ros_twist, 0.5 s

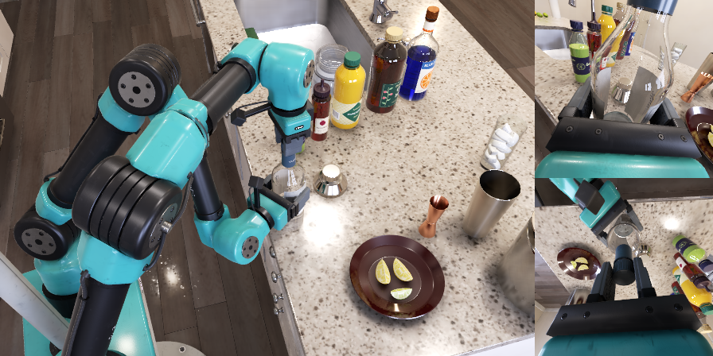R 564 62 291, 0 0 -100, -2 100 0, 31. L 568 65 137, 87 50 1, 50 -87 1, 78. Camera 302 -551 989, 21 60 -77, 93 -37 -4

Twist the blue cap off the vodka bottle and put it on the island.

right_twist: {linear: {x: 0.001, y: 0.000, z: 0.002}, angular: {x: -0.01, y: 0.00, z: 1.98}}
right_gripper: {position: 0.000}
left_twist: {linear: {x: 0.000, y: 0.000, z: 0.000}, angular: {x: 0.00, y: 0.00, z: 0.00}}
left_gripper: {position: 0.068}
